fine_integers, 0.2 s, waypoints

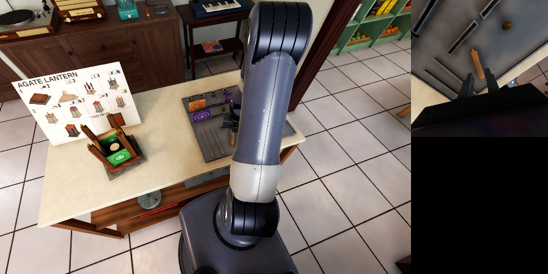R 407 -146 63, 1 -1 -100, -44 -90 0, 28. Base. Camera 7 130 757, 52 -18 -84, -33 -94 0
40667,-14580,6348,30559,-7112,133,2801,0,0,0

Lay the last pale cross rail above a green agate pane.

40716,-14587,5208,30641,-7131,141,2801,3,11,1
